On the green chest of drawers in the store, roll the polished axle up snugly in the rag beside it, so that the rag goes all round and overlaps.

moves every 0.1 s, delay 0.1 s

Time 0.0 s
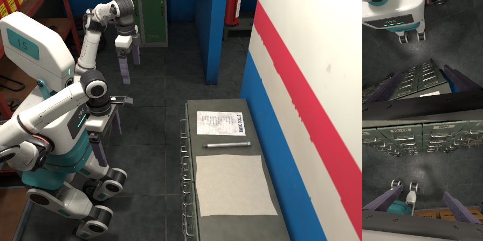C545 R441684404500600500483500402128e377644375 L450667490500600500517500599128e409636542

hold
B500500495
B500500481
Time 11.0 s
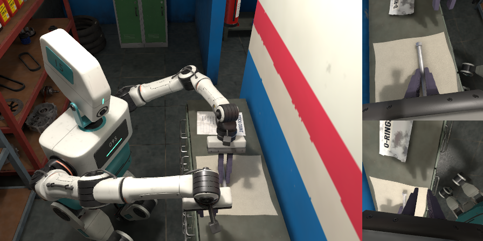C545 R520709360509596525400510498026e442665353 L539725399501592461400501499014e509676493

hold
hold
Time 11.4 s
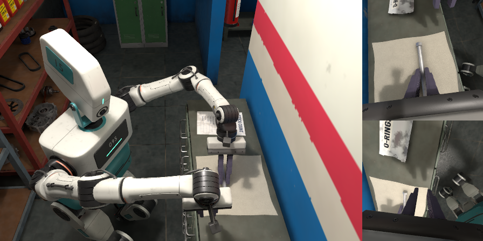C545 R520709360509596525400510498026e442665353 L539725399501592461400501499026e509676493

hold
hold
L500495501
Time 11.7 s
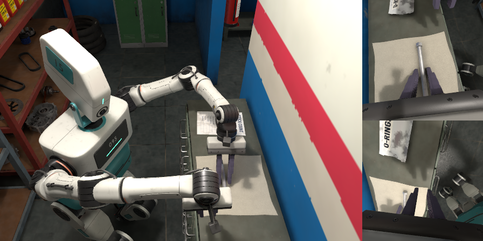C545 R520709360509596525400510498026e442665353 L539725399501592461400501499026e509676493

L499489502
R500502502499500500500 L494484507503500500500
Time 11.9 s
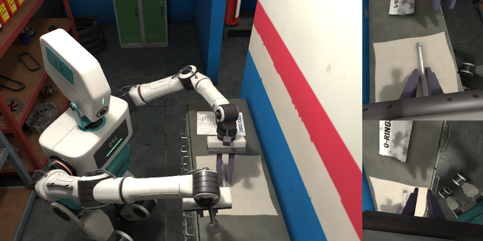C545 R520709360509596525400510498026e442665353 L539723399501592461400501498026e509675493

R500505504498500501500 L488484516507500501500
R500510508495501502500 L480489530512500501500
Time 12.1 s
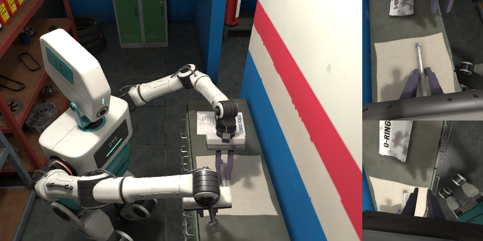C545 R520710361509597524400510498026e442665353 L537720401501593464400501499026e508674493

R500515512492501503500e501499505 L473497542516500501500
R500518515490501503500 L469501547519500500500
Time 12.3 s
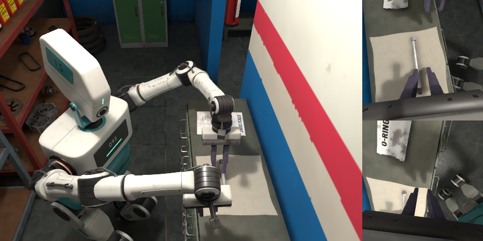C545 R520714363507598518400507499026e443665355 L531718411501597476400500499026e506669496

R501519515490501504500 L469503546519500500500e490484511
R501518514490500504500 L476507536515500501500
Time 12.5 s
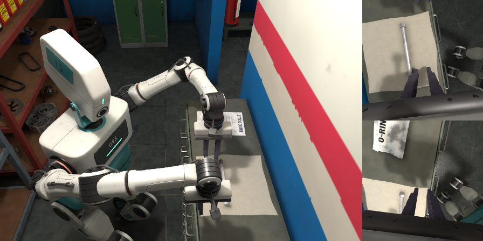C545 R520717366505599512400505499026e443664356 L526718419501599487400501499026e505668498

R500517513491500503500 L484511525510500501500
R501512509494501502500 L492511513506500501500
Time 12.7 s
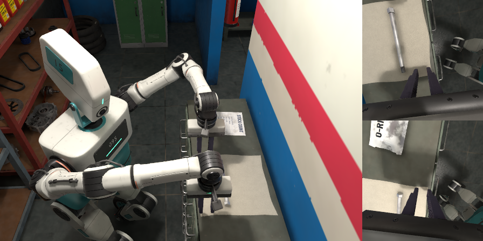C545 R520722370501600503400501499026e445664361 L520721427501600497400501499026e503665501

R501506505497501501500 L497508504
hold
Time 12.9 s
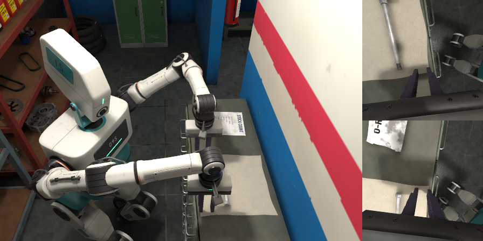C545 R521723371500600500400500499026e446664362 L520723428500600500400500498026e503666501

R500501501
hold
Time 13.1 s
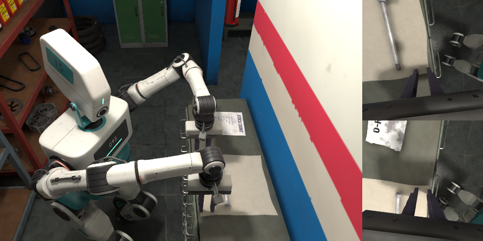C545 R521723371500600500400500499026e446664363 L520723428500600500400500498026e503666501

hold
R500503500500499500500 L499504500
R499507499 L499509500
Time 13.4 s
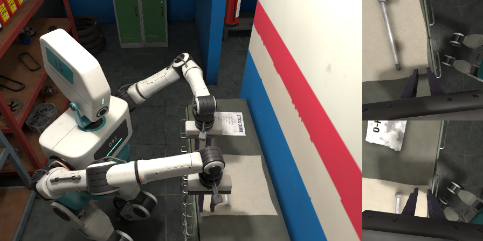C545 R521723371500600500400500499026e446664362 L520723428500600500400500499026e504666501

R499509499e501505493 L500510500
R500509500e501506492 L501509500
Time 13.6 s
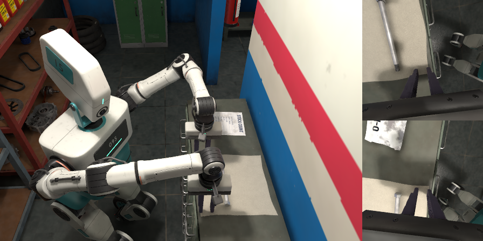C545 R520725371500600500400500499026e446665361 L519725428500600500400500499026e504667501

R500508500 L500508500
R500507500500500500474 L500507500500500500474
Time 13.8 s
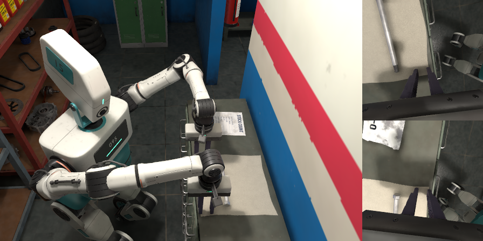C545 R520727371500600500400500498026e446666360 L520727428500600500400500499026e504667501

R500505500 L500506500
R500506500 L500507500
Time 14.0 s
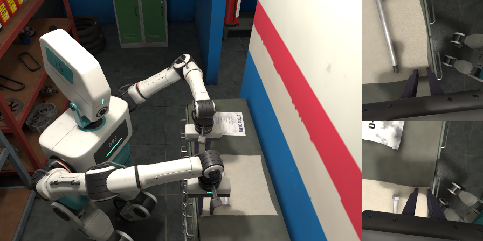C545 R520727371501600500400501499026e446666359 L519727428501600499400501499026e505667501

hold
hold
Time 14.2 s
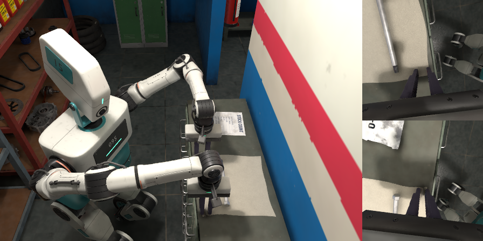C545 R520727371501600500400501499002e446666359 L519727428501600499400500499010e505667501

R501506499
hold
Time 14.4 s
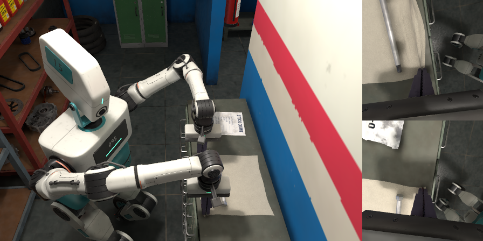C545 R520727371501600500400501499002e446666359 L519727428501600499400501499002e505667501

hold
hold
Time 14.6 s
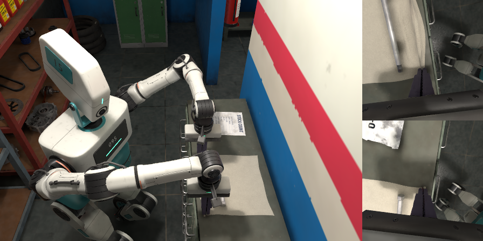C545 R520727371501600500400501499002e446666359 L519727428501600499400501499002e504667501

R501501499 L501502501
R501497499 L501498501
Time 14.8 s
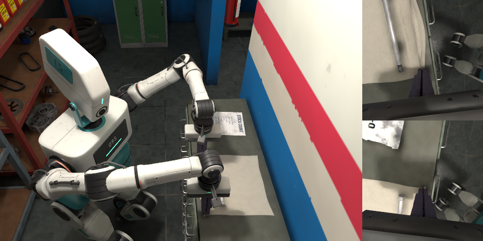C545 R520727371501600500400501499002e446666360 L519727428501600499400501499002e504667501

R500492500 L500493501
R499489500 L499490500
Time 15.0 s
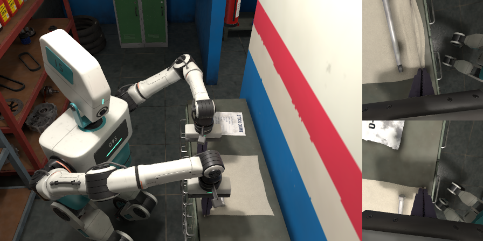C545 R520727371500600500400500498002e446666360 L520727428500600500400500499002e504667501

R499493500 L499493500
hold
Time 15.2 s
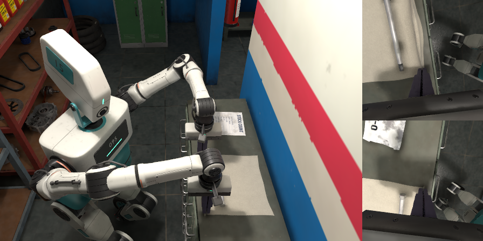C545 R520724371500600500400500499002e446666360 L519725428500600500400500499002e504666501

hold
hold
